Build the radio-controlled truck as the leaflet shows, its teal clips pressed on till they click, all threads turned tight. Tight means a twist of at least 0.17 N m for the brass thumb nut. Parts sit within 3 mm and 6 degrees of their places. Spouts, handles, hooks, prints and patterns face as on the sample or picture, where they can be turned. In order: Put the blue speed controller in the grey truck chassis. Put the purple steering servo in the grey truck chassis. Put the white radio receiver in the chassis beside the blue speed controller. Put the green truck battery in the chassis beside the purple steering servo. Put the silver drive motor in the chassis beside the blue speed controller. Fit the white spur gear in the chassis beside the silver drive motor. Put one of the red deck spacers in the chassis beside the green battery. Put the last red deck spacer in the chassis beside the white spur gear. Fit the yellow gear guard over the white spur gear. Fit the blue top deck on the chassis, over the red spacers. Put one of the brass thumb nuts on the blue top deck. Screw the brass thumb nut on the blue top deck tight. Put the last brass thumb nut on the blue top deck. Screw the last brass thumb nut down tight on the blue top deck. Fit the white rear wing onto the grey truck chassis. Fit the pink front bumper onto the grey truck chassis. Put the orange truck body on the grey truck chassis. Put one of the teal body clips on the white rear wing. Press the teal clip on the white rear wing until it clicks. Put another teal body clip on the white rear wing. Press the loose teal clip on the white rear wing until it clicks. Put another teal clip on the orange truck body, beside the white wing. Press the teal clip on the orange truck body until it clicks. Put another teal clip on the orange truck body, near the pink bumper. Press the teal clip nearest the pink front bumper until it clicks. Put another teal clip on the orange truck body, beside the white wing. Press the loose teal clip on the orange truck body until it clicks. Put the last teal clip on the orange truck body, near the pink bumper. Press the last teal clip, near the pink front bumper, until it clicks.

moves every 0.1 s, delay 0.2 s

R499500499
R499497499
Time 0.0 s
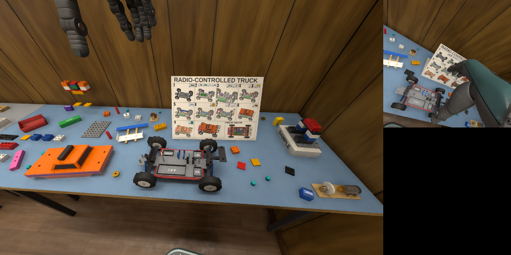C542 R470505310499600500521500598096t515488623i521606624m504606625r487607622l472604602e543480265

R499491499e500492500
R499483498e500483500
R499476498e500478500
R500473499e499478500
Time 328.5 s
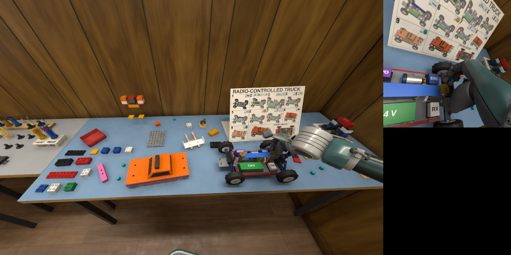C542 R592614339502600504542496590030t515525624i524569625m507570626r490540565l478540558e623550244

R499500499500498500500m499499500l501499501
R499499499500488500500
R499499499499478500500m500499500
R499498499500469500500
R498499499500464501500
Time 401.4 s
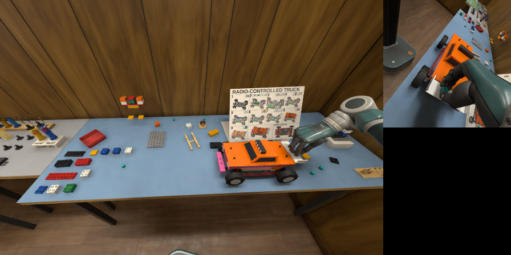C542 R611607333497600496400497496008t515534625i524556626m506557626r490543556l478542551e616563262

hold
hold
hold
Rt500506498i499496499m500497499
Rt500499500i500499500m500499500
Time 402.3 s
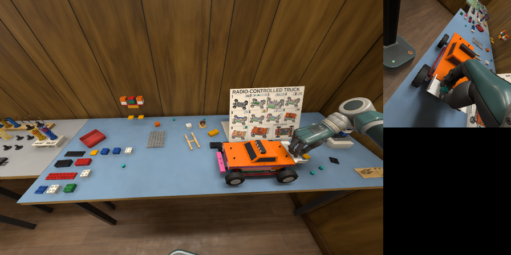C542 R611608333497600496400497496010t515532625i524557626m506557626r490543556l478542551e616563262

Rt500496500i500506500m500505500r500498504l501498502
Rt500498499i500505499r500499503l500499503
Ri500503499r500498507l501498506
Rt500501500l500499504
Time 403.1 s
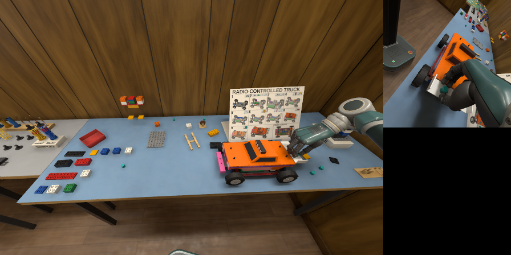C542 R611609333497600496400497496019t515530625i524564625m506564626r490541563l478540556e616564262

R494485499500500497500r500500502l501500501
R486489498500501492500r500499501
R483496498500501491500
R488504498500500495500l500499501
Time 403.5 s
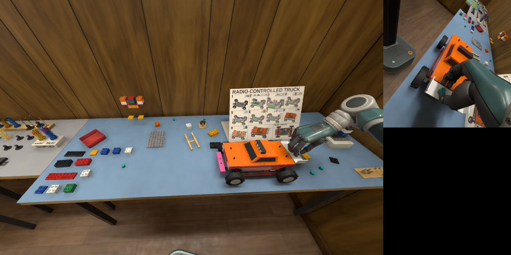C542 R610605333498600496400498496018t515530625i524563625m506564625r490541565l478540558e616562262

R495508499499500498500
R497509499
R497510499
R497513498
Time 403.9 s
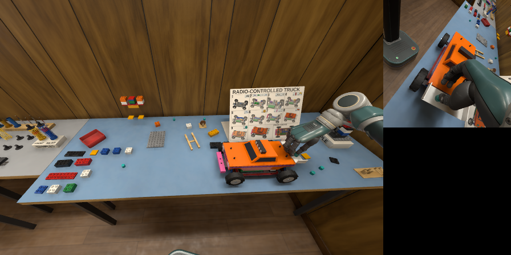C542 R607605333507600495400507497018t515530625i524563625m506564625r490540566l479539559e618562260

R498514498t500502499
hold
R500510499t501505499
R501504500
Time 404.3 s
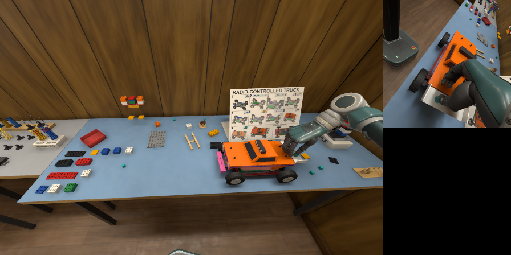C542 R606606334508600496400508497021t514527625i524563625m506564625r490540566l479539559e618562261

R504498500500500503500t501505500
R508494499502500506500t501504500
R511494498504500508500
R511499498504500508500t499499500
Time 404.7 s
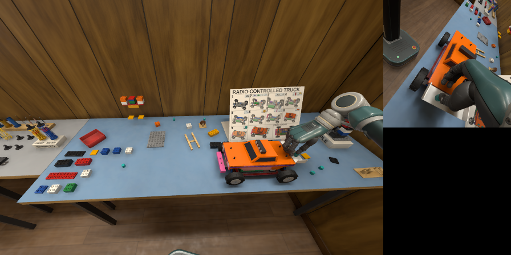C542 R607606333507600495400507497017t516531624i524563625m506564625r490540566l479539559e617562261

R508507498503500506500
R503511499t499498500
R499509499
R498504499
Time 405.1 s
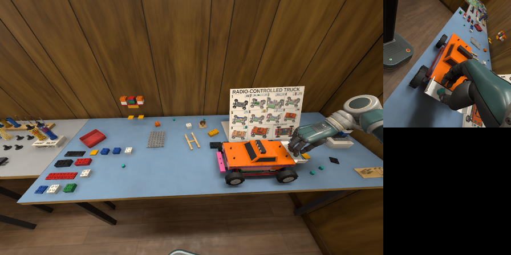C542 R611606333497600500400497497017t515532624i524563625m506564625r490540566l479539559e617564260

hold
hold
Rt500501500i500497500m500498500
Rt500504500i500495500m500496500
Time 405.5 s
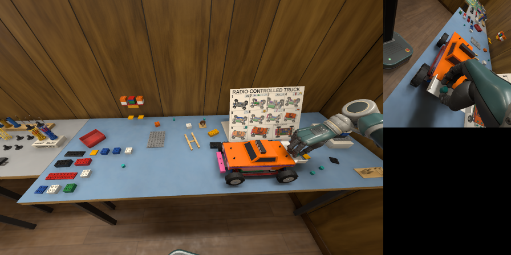C542 R611609333496600500400496497018t515531624i524563625m506564625r490540566l479539559e617565259

hold
Ri499495500m500496500
Rt500498500i499495500m500496500
Ri500499500m500496500
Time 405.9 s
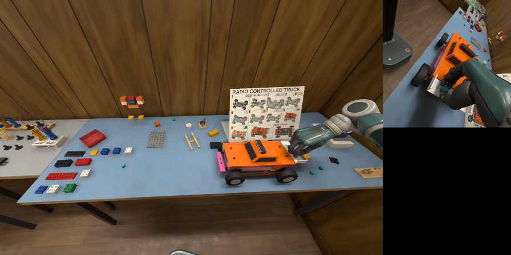C542 R611609333496600500400496497011t515533624i524559625m506560625r490540566l479539559e617565259

Rt501504499i500498499m500500499
Rt501509498i499497498m500498498r500501498l500501498
Rt501511498i499495498m500497498r500500497l501500497
R499498499t501508498r500500497l501501497
R498497499m500496498r500500497l501501497
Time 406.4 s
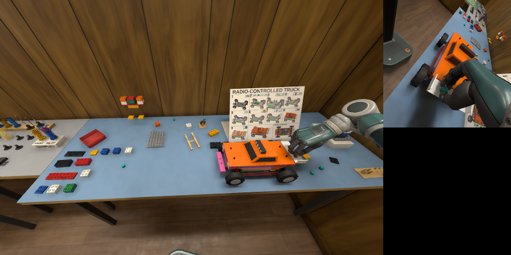C542 R611609333496600500400497497010t515534624i524557625m506559625r490540566l478539559e618565259

R498496499t501508497i499494498m500495498r500500497
Rt501509497r500500497l500500498
R498496499t501510497i498494498m500495498r500500497l500500498
Rl500500498
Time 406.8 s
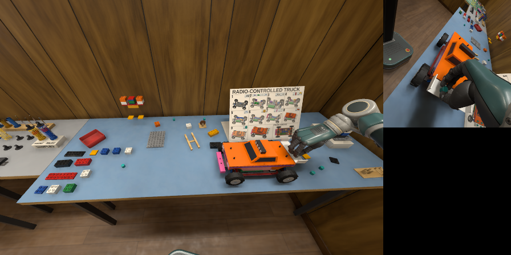C542 R611608333497600500400497497009t515534624i524557625m506559625r490540562l479540555e617565259

Rr500501497l500501498
hold
Rt500507498i499495499m500496499
Rt500503499i500498499m500499499r500500501
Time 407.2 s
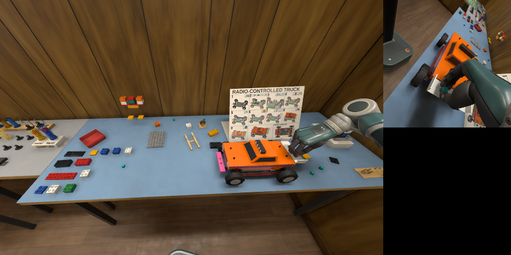C542 R611608333497600500400497497008t515534624i524557625m506559625r490540558l479540553e617564259

R499497499t500499500i500501500m500501500l500499501
Rt500499500r500499501
Rt500498500i500502500m500502500
Rt500498500i500502500m500503500
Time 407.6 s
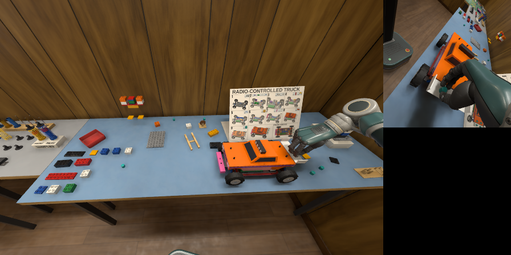C542 R611608333496600500400496497011t515533624i524558626m506560625r490541558l478540553e617564259

Rt500494500i500507500m500506500r500500501l500500501
Ri500508500m500506500r500500503l501499504
Ri500507500m500505500r500500504
Rt500498500r500499503l500500504
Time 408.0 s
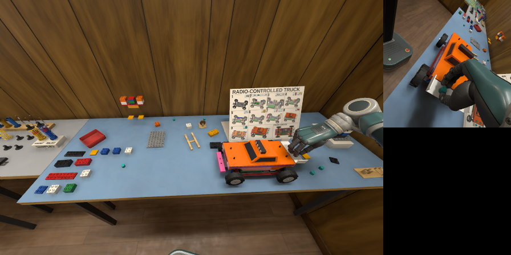C542 R611607333496600500400496497019t515529624i524563626m506564625r491540559l478540553e617564259

Rr500500502l500500503
Rr500500502
hold
Rr500500502l500500501
R498497499e500496504
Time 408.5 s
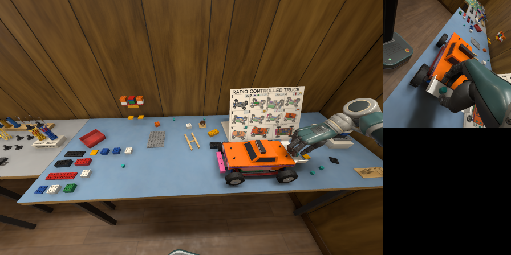C542 R611607333496600500400496497026t515526624i524568626m507568625r491540564l479539559e617564259

R498491499
R499482499500500500500r499501501
R501476499500501500500
R503475498500504500500
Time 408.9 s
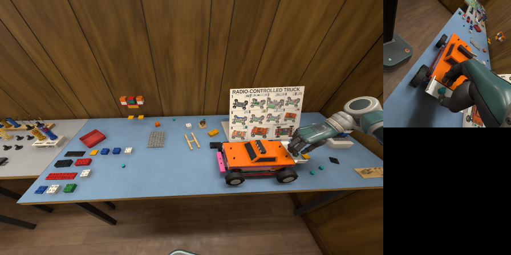C542 R611605333497600500400497497027t515526624i524568626m507568625r491540565l478539560e618563259

R510485496500510500500
R517498494500515500500
R521507495500519500500
R521510495500520500500
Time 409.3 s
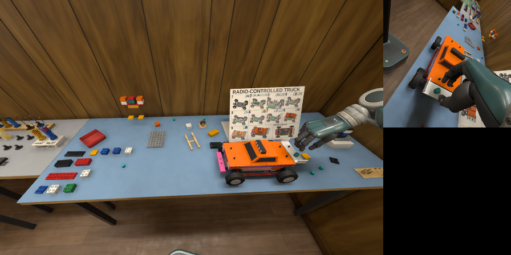C542 R615598332496600500400496507027t515526624i524568626m507568625r490540566l478539560e619560258

R520512495500519500500
R520513496500519500500
R521514496500519500500
R521515495501519499500e505502484
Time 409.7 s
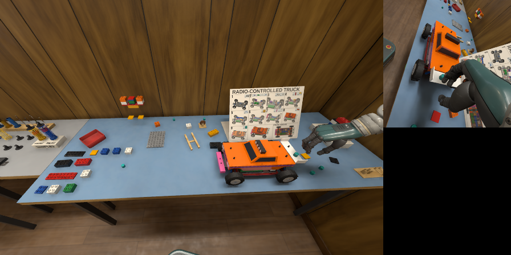C542 R624603331496600501406496534027t515526624i524568626m507568625r490540566l478539560e621562251

R521518495501519499500e504502483
R521521495500519500500e502503485
R521527495500519500500
R520532496501518500500
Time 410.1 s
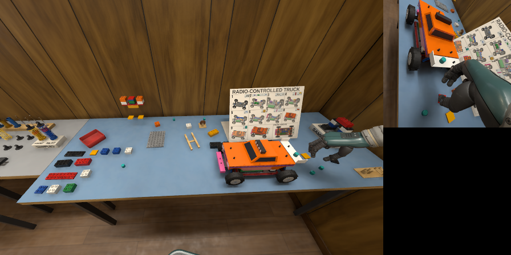C542 R633610329497600502419496558027t515526624i524568626m507568625r490540566l478539560e623563244

R516537496501514500500
R511537497500510500500
R506531499500506499500
R502522500
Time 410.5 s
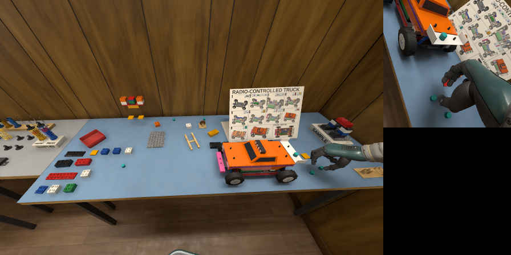C542 R642624328497600503435495575027t515526624i524568626m507568625r490540566l478539560e623566239

R499511500
hold
hold
hold
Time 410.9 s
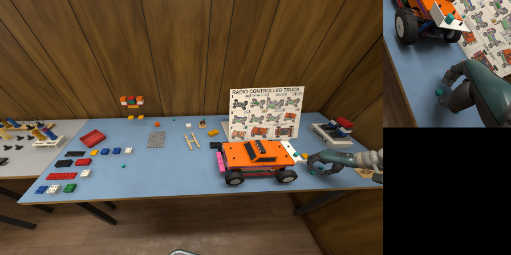C542 R643633328497600503437496578027t515526624i524568626m507568625r490540566l478539560e623569240

R499505498
R500510498
R499513498
R499511499
R498507499
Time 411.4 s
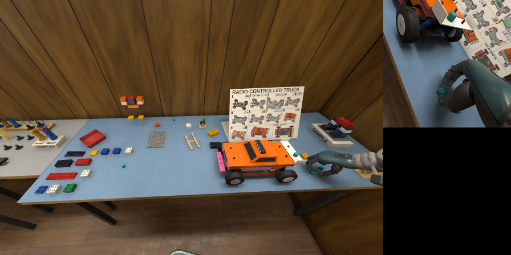C542 R643635328498600503437496578027t515526624i524568626m507568625r490540566l478539560e623570240

hold
R499499499
hold
Rt500502500i500496500m500497500
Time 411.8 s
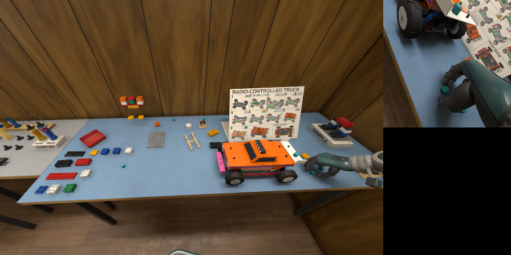C542 R643638328498600503437496578027t515526624i524568626m507568625r490540566l478539560e622572241

Rt500504500i500494500m500495500
Ri500494500
Rt500504500i500494500m500495500
Rt500503500i500494500m500495500
Rt500503500i500494500m500495500
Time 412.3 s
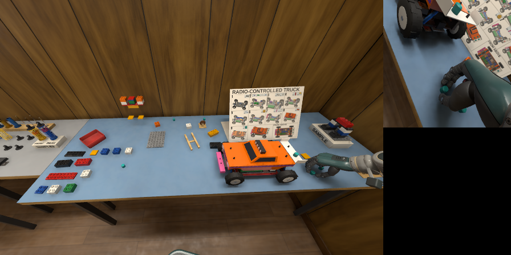C542 R643638328498600503437496578018t515530624i524562626m507563625r490540566l478539560e622572241

Rt500503500i500494499m500495500
Rt500499500i500493499m500495500
Rt500501500i499498500m500499500
Rt501507498i499498499m500499498r500500499l501500499
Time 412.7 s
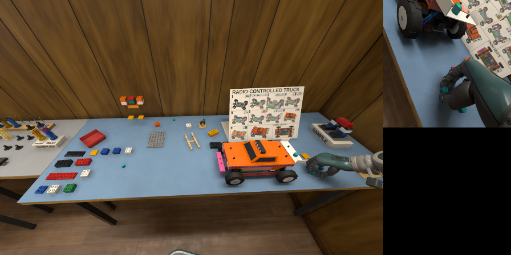C542 R643638328498600503437496578010t515532624i524556626m507558626r490540566l478539560e622572241

Rt502513497i498497499m499498498r500500497l501500497
Rt502513496i499495498m499496498
R498498499t501511497r500500497
R498491499i499492497m500494498r500500497l501500497
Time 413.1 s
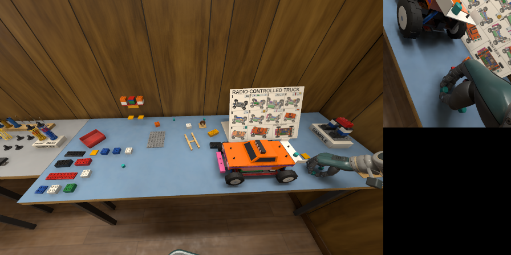C542 R643638328498600503437496578009t515533624i524556626m506558625r490540564l479539558e622572241

R499484500
R499481500t501510497r500500497
R498483499t501511497i498494498r500501497l500500498e501493499
R498488499e501493500
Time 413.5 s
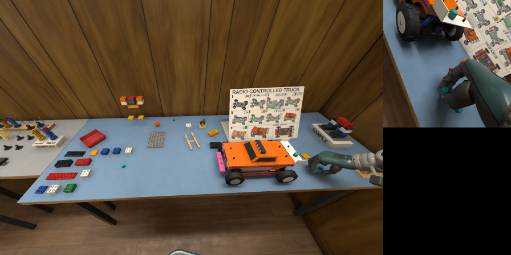C542 R643634328498600503437496578007t515533624i525554626m506557625r490540561l479539555e622571240

hold
R499499499r500501498l500501498
hold
R498498499
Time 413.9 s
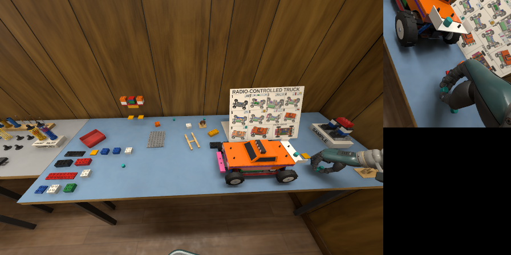C542 R643630328498600503437496578008t515533624i524554626m506557625r490541558l479539553e623568240

R497491500r500501499l500501499
R495481501500498500500
R489471505500494500500
R481465510500489501500
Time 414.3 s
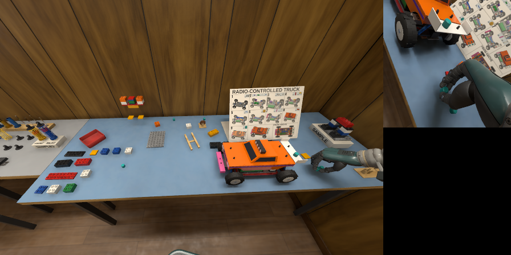C542 R643628328498600503437496578008t515533624i524554626m506557625r490542557l478541551e623567239

R473464515500485501500
R469466517500482501500
R466468517500481501500
R466471517500481501500
